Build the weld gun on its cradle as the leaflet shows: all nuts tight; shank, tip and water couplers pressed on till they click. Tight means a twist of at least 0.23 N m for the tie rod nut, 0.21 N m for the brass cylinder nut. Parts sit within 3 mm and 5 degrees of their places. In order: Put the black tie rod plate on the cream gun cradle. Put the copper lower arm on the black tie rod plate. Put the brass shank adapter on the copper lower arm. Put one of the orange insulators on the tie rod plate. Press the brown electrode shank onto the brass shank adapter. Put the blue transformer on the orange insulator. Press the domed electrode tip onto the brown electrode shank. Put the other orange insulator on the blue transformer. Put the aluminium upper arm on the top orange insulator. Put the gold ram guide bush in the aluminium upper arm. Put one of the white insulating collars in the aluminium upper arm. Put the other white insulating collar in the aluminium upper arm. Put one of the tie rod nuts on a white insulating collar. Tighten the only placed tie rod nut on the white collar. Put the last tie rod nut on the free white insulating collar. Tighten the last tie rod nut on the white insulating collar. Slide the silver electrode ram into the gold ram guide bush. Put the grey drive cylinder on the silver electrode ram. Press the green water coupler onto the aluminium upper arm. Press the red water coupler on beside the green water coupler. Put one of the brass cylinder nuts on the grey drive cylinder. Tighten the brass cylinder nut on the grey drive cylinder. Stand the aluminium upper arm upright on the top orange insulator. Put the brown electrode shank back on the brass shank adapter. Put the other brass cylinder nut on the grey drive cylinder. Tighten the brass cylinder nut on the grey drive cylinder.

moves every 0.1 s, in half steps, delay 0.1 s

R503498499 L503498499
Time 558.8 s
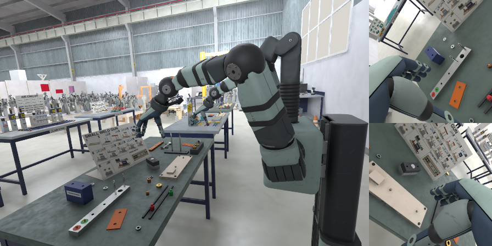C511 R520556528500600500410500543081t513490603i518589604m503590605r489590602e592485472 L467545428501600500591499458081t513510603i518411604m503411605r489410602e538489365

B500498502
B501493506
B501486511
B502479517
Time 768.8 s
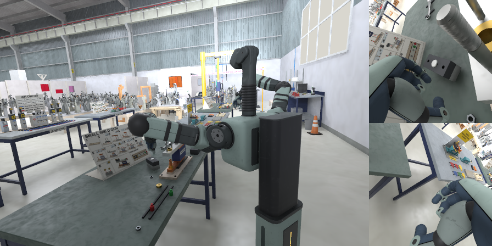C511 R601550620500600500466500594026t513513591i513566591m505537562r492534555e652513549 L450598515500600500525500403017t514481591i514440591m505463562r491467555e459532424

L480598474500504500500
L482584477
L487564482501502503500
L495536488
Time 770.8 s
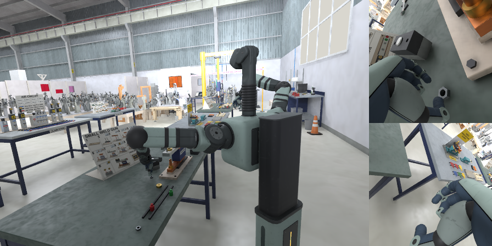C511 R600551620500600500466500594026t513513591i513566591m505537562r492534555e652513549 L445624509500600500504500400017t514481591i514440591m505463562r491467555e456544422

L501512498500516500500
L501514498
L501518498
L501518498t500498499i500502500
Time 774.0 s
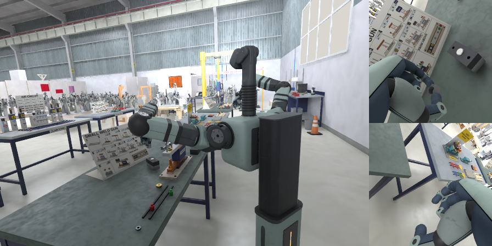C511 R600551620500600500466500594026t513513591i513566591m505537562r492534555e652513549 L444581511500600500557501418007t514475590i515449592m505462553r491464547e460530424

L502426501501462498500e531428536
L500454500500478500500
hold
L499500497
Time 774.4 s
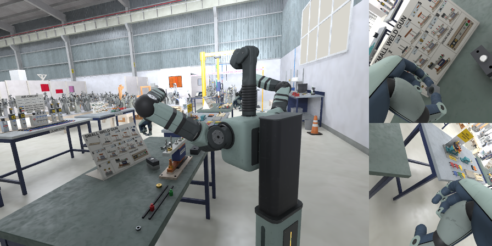C511 R601551620500600500466500594026t513513591i513566591m505537562r492534555e652513549 L444566512500600500576500435007t514475590i515449592m505462553r491464547e465515430

hold
hold
hold
B501498501
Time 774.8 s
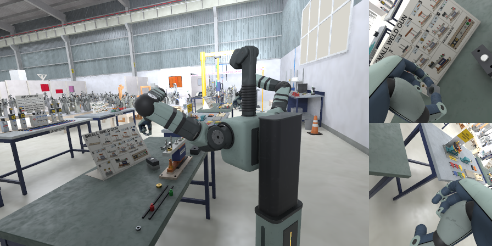C511 R600551620500600500466500594026t513513591i513566591m505537562r492534555e652513549 L443566512500600500576500435007t514475590i515449592m505462553r491464547e466515430

B502494505
B505487510
B508479515
B511472521
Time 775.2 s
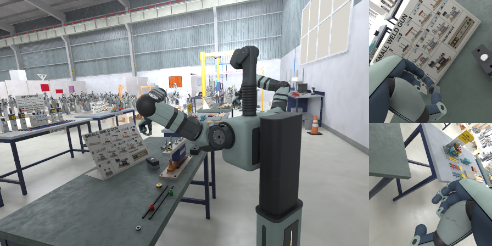C511 R599550622500600500465500594026t513513591i513566591m505537562r492534555e653513553 L444566511500600500577500436007t514475590i515449592m505462553r491464547e468515431

B513466526
B515460530
B518455534
B520450538
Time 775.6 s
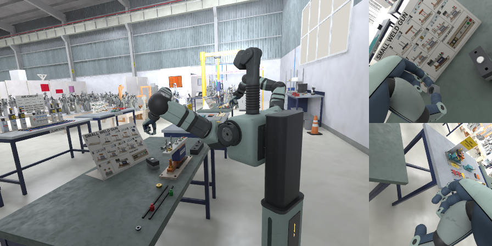C511 R596551636500600500458500591026t513513591i513566591m505537562r492534555e654513570 L450566514500600500582500442007t514475590i515449592m505462553r491464547e479515435

B522446542
B524442545
B525439547
B526436548
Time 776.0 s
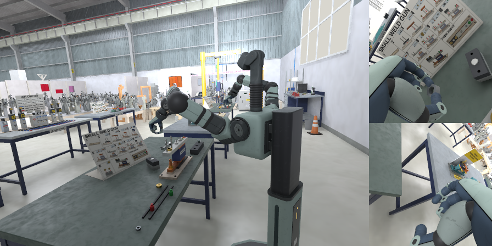C511 R588550657500600500447500585026t513513591i513566591m505537562r492534555e654513599 L458566518500600500588500453007t514475590i515449592m505462553r491464547e497515443

B527435549
B527435550
B527435550
B527436549
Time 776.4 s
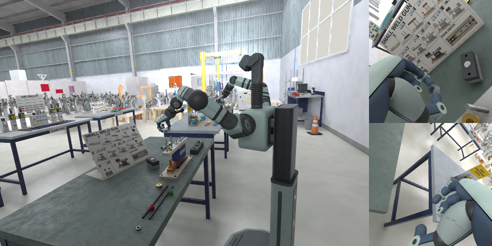C511 R576551682500600500434500576026t513513591i513566591m505537562r492534555e649513634 L468566524500600500594500467007t514475590i515449592m505462553r491464547e517515456

B526437548
B525439547
B524442545
B522446541
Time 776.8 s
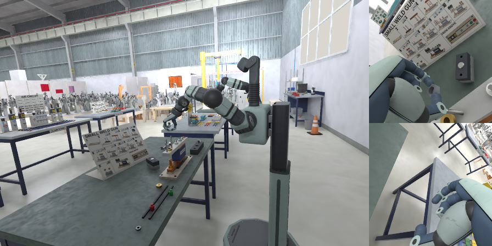C511 R559551704500600500424500565026t513513591i513566591m505537562r492534555e639513667 L476566532500600500598500481007t514475590i515449592m505462553r491464547e535515472

B520450538
B518455535
B516460531
B513466526
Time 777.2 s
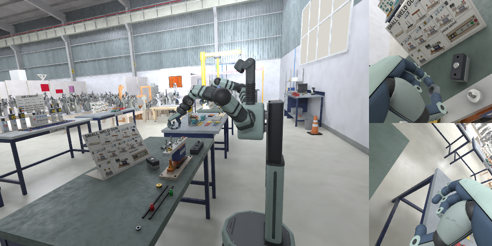C511 R544551719500600499417500556026t513513591i513566591m505537562r492534555e627513692 L481566539500600500600500493007t514475590i515449592m505462553r491464547e547515486

B510473520
B508480515
B505487510
B502494505
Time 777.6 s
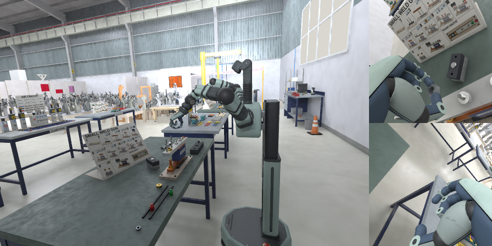C511 R535551727500600499413500550026t513513591i513566591m505537562r492534555e619513706 L484566543500600500600500499007t514475590i515449592m505462553r491464547e553515494

hold
hold
hold
hold
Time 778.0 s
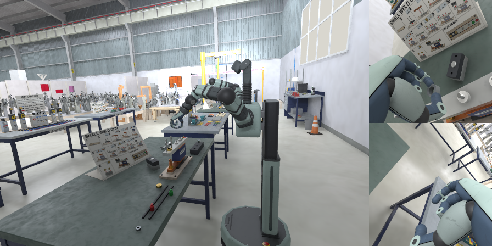C511 R533550727500600500413500549026t513513591i513566591m505537562r492534555e618513707 L485566543500600500600500500007t514475590i515449592m505462553r491464547e554515495

hold
hold
hold
hold
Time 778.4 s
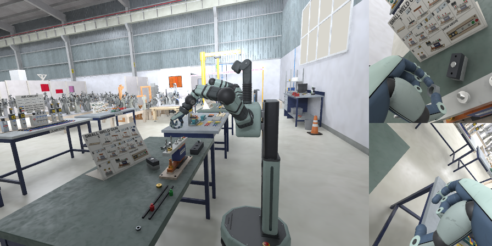C511 R533551728500600500413500549026t513513591i513566591m505537562r492534555e618513707 L484566543500600500600500500007t514475590i515449592m505462553r491464547e554515496

L499514497500486500500
L496528498500470500500
L496534500500462500500
L496536500500460500500e482472544
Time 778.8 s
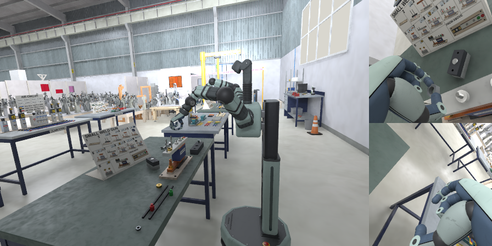C511 R533550727500600500413500549026t513513591i513566591m505537562r492534555e618513707 L484569543500600500599500511007t514475590i515449592m505462553r491464547e552514498

L496540498502462501500e483468550
L497540496502466501500e481472551
L499538497500474500500
L499534497500482500500
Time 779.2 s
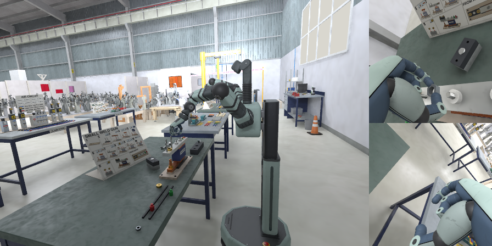C511 R533551728500600500413500549026t513513591i513566591m505537562r492534555e618513707 L483578543500600500592500539007t514475590i515449592m505462553r491464547e549508508

L499522497500490500500
hold
hold
hold
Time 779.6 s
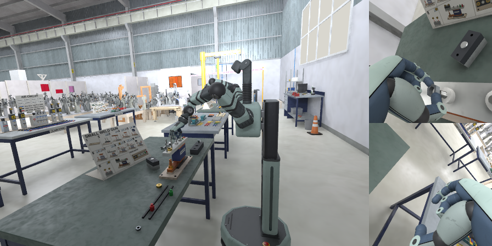C511 R533551727500600500413500549026t513513591i513566591m505537562r492534555e618513707 L482583543500600500588500547007t514475590i515449592m505462553r491464547e545508511

L504502500
L504510500
L503512499
L501512498
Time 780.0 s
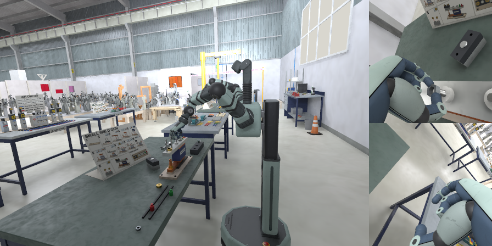C511 R533551727500600500413500549026t513513591i513566591m505537562r492534555e619513707 L483584543500600500589500547007t514475590i515449592m505462553r491464547e545508511

L501512498
L504512497
hold
hold
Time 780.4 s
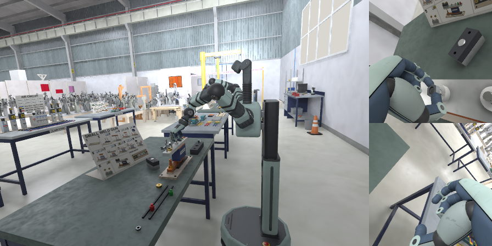C511 R533551727500600500413500549026t513513591i513566591m505537562r492534555e618513707 L483587543500600500589500546007t514475590i515450592m505462553r491464547e544509511

hold
L503500499500544500500t500491496i502510494
L503500499500590500500t500489495i502512493
L504500497502604501500t501488495i503513493
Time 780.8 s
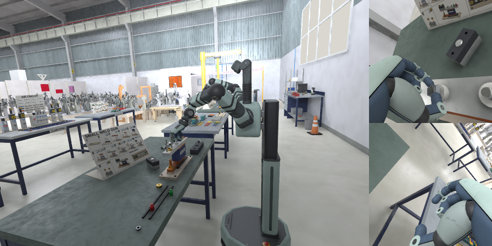C511 R533551728500600499413500549026t513513591i513566591m505537562r492534555e619513707 L482587543500600499594500535007t514475590i515449592m505462553r491464547e546511507

L504500497500604500500e540586410
L503500499499604502500i503513492e521590437
L503500499499606502500e503576463
L503500499499606502500
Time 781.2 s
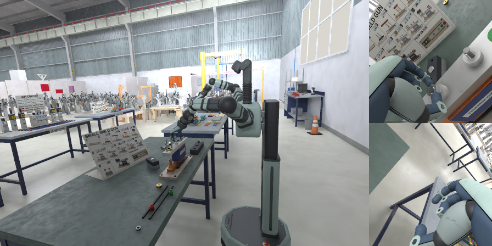C511 R533550727500600500413500549026t513513591i513566591m505537562r492534555e618513707 L482587543500600500591500459006t515474590i515449592m505462553r491464547e554529487

L504500497499606502500
L504500497499608502500
L502500496498608499500
L502500496498606499500
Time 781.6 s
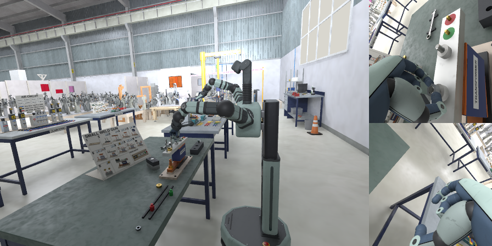C511 R533551727500600500413500549026t513513591i513566591m505537562r492534555e618513707 L482587543500600500533500406006t515474591i515449592m505462553r491464547e550529490

L502500496500606500500
L502500496499606502500
L502498496497606501500
L502498496497606501500e456486617
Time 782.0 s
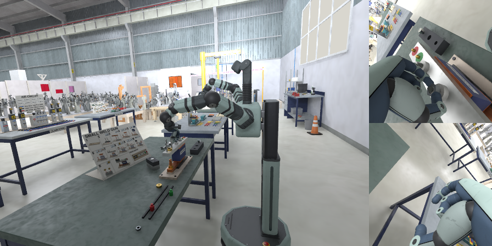C511 R533551728500600500413500549026t513513591i513566591m505537562r492534555e618513707 L483587544500600501455501411006t515474591i515449592m505462553r491464547e536518512

L505498496497608501500e468498596
L505498496496608500500e473510583
L503498495496608500500e476516573
L503498495497606501500
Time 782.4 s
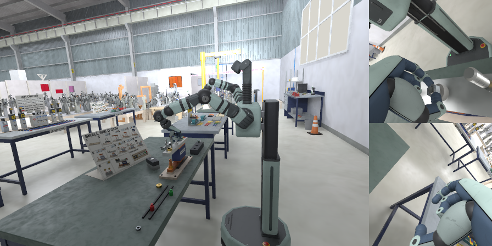C511 R533551728500600500413500549026t513513591i513566591m505537562r492534555e619513707 L483587544500600501405500470006t514474591i515449592m505462553r491464547e529517534

L505496496497600501500e493504575
L504496497498566499500
L502496496500526500500
hold
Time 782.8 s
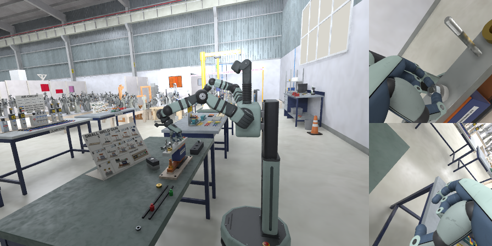C511 R533551728500600500413500549026t513513591i513566591m505537562r492534555e619513707 L483587544500600500407500537006t514474591i515449592m505462553r491464547e528517548

hold
Lt500490495i502511494
Lt500496498i501504498
L502498496500496500500t500501500i500499500
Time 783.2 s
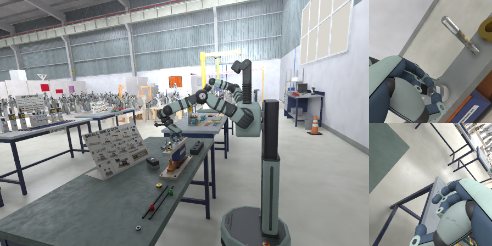C511 R533551728500600500413500549026t513513591i513566591m505537562r492534555e619513707 L483587544500600501408500539006t514474591i515449592m505462553r491464547e528517548

hold
Li500499500
L503498499500492500500t500501500i500499500
L503500499500454500500t500503500i500497500
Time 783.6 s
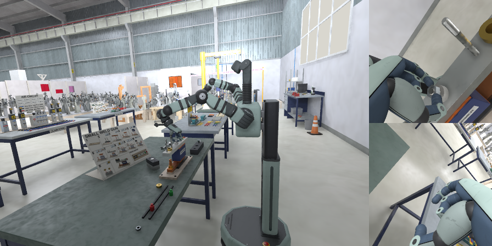C511 R533551727500600500413500549026t513513591i513566591m505537562r492534555e619513707 L483587543500600500407500538008t514476591i515448592m505462553r491464547e527518548

L503500499502414501500t500507500i499493499m500501502r500501502
L502500496502396501500t500504499i499495499m500501505r500501504
L502500496502394501500t500500499m500501506r500502505
L504500497502394501500m500500506r500501505
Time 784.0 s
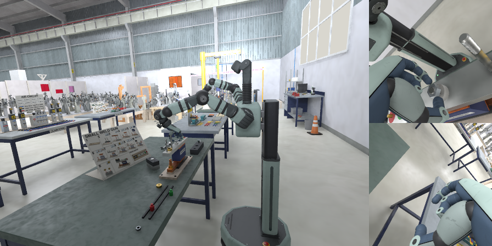C511 R533551728500600500413500549026t513513591i513566591m505537562r492534555e619513707 L483587544500600500401500485016t514481591i514442592m505463555r491465549e528518535

L503498499503394499500m500500504r500500504
L503498499503394499500m500500503r500500503
L503498499500394500500
L503498499500394500500
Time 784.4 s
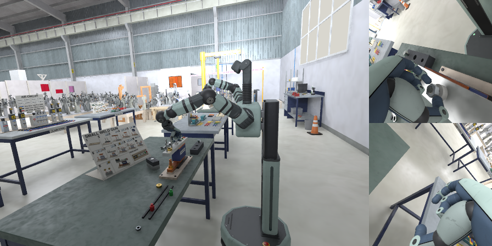C511 R533551727500600500413500549026t513513591i513566591m505537562r492534555e619513707 L483587543500600500443500418014t514479590i514442592m505464561r491466554e536516517

L503498499502394501500e567496422
L503498499502396501500
L501498498502394501500
L501498498500394500500
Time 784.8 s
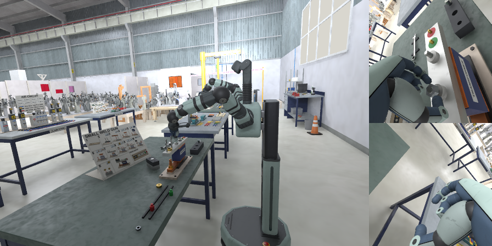C511 R533550727500600500413500549026t513513591i513566591m505537562r492534555e618513707 L483587543500600500519500402014t514479590i514442592m505464562r491466555e551514500

L502498501501394498500
L502500501502392501500
L501498498500394500500e502466530
L501498498500394500500
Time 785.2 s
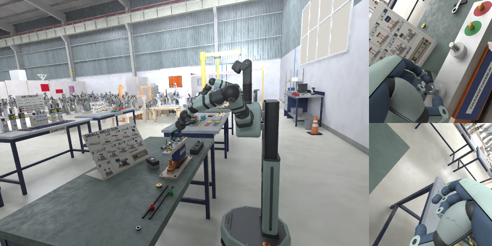C511 R533550727500600500413500549026t513513591i513566591m505537562r492534555e618513707 L483587543501600500584500446014t514479590i514442592m505464562r491466555e560511496

L500498500500394500500
L502498501500392500500
L502500501502392501500
L502500501502394501500
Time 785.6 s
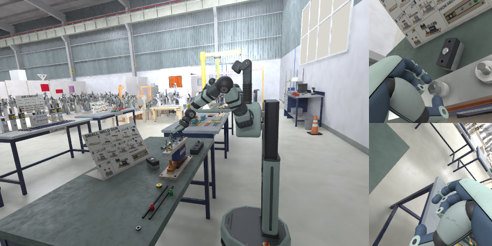C511 R533551727500600500413500549026t513513591i513566591m505537562r492534555e618513707 L483587542501600500597499523014t514479590i514442592m505464562r491466555e554500515

L500498500500392500500
L501498498500392500500
L503500499502394501500e452532601
L503502499502394501500e462538609
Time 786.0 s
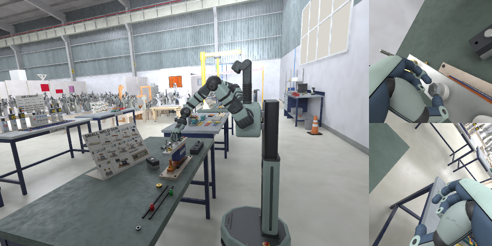C511 R533551728500600500413500549026t513513591i513566591m505537562r492534555e618513707 L483587543500600500550500586014t514479590i514442592m505464562r491466555e544499541

L501500498500400500500e466546604
L502498501500440500500
hold
hold
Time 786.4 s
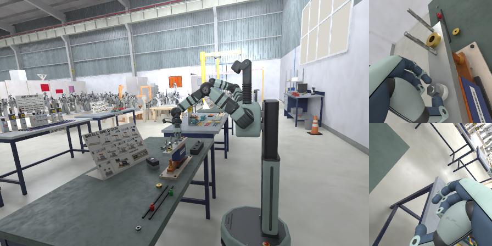C511 R533551728500600500413500549026t513513591i513566591m505537562r492534555e619513707 L483587544500600500486500599014t514479590i514442592m505464562r491466555e537507559

L503498495500500500500
hold
L501500498
hold
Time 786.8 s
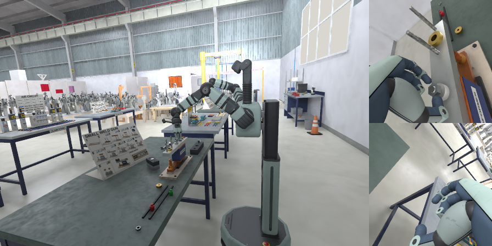C511 R533550727500600500413500549026t513513591i513566591m505537562r492534555e619513707 L483587543500600500485500599014t514479590i514442592m505464562r491466555e537507559

L501502498
L501504498t500499500i500502500
Lt501496500i501505500
L502502496
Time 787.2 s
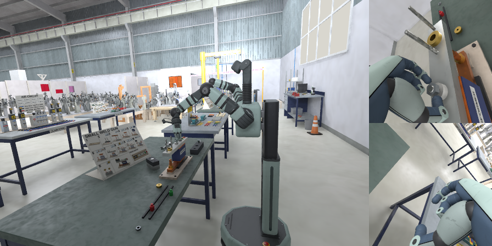C511 R533551728500600500413500549026t513513591i513566591m505537562r492534555e619513707 L483588544500600500485500599014t514479590i514442592m505464562r491466555e537507559

Lt501496500i501505500
Li500505500
Lt500498500i499500500
L501500498502508501500t500501500i500502499
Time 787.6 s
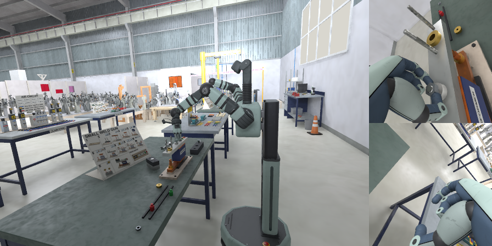C511 R533551728500600500413500549026t513513591i513566591m505537562r492534555e619513707 L483588543500600500485500599007t515475590i515447592m505464562r491466555e537507559

L502500496500546500500t500496498i501506497m500500498r500500499
L503498495500584500500t501492496i502511495m500500497r500500497
L504498497500602500500t501490495i502511494
L504498497500606500500t501489495i502512494m500500497
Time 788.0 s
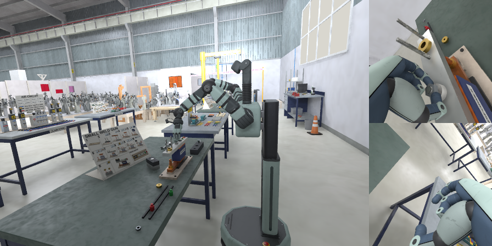C511 R533551728500600499413500549026t513513591i513566591m505537562r492534555e619513707 L483588543500600500518500598005t515474590i515449591m505464560r491466554e541501553

L502498496500606500500r500500498
L502496496500606500500m500500497r500500498
L504496497501608503500r500500498
L504498497501608503500m500500497r500499498
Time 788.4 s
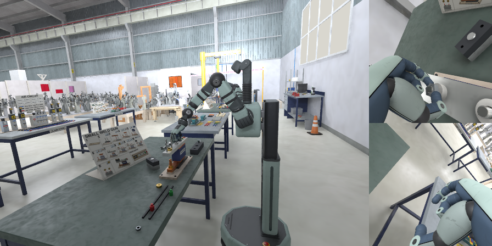C511 R533551728500600500413500549026t513513591i513566591m505537562r492534555e619513707 L483588543501600500583499555005t515473590i515449591m505464557r491466551e552494536

L504496497500606500500
L504496497500608500500m500500498r500499498
L504496497499608502500
L504496497499608502500
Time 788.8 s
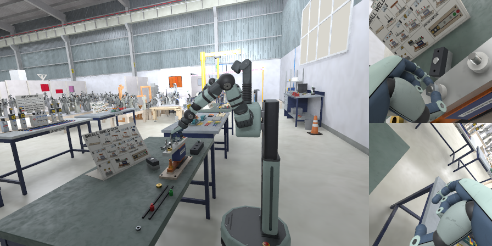C511 R533551727500600500413500549026t513513591i513566591m505537562r492534555e619513707 L483588543501600500598499478004t515473590i515449592m505463554r491465549e559499510

L503496499499608502500m500499499r500499499
L504496497500608500500
L502496496500608500500
L501496498500608500500
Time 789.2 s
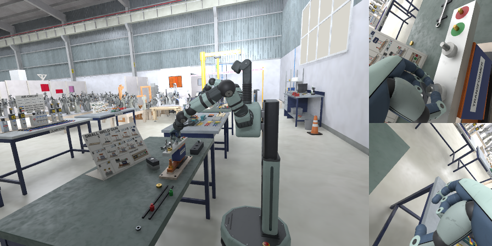C511 R533550727500600500413500549026t513513591i513566591m505537562r492534555e619513707 L483588544500600500551500414005t515473590i515449592m505463553r491464547e555507503

L503496499499608502500
L504496497497608501500
L504498497497606501500
L503498499498606499500
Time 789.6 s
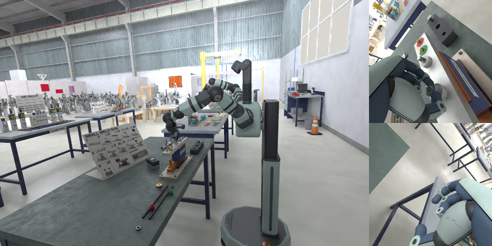C511 R533551727500600500413500549026t513513591i513566591m505537562r492534555e619513707 L483588544499600500473500404005t515473590i515449592m505463553r491464547e541513512

L503498499498608499500
L503498499498606499500
L503498499497606501500
L503498499497606501500e474514577
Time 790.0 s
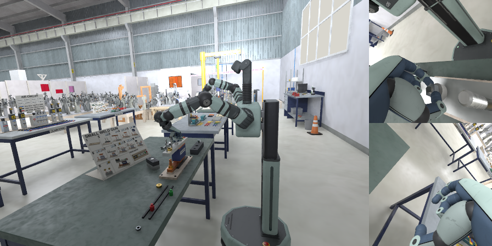C511 R533551727500600500413500549026t513513591i513566591m505537562r492534555e619513707 L483588544500600501411500454005t515473590i515449592m505463553r491464547e529521525

L503498499497606501500
L503496499498598499500
L503496499498562499500
hold
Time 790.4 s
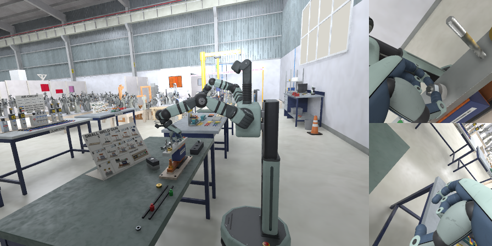C511 R533551727500600500413500549026t513513591i513566591m505537562r492534555e619513707 L483588544500600501404500530005t515473590i515449592m505463553r491464547e525522541

hold
hold
Lt500495498i501507497
Lt501500500i500501500
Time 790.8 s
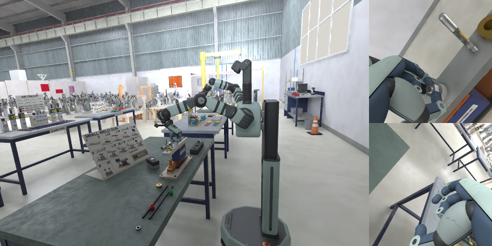C511 R533550727500600500413500549026t513513591i513566591m505537562r492534555e619513707 L483588544501600500408500539005t515473590i515449592m505463553r491464547e525522543

L503496499499498502500t500501500i500499500
L503498499
L503500499500498500500t500501499i500500499
L503500499500490500500i500500499
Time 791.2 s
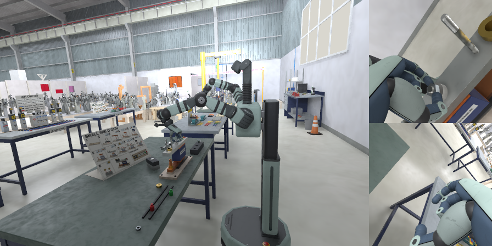C511 R533551727500600500413500549026t513513591i513566591m505537562r492534555e619513707 L483588544500600500407500538008t515475591i515447593m505463553r491464547e525522543

L503500499500454500500t499505501i499495499
L503500499502416501500t499505500i499493499m500501504r500501504
L502500496502398501500t499503500m500500505r500502505
L503498495503392499500i500499500m500500505r500502506
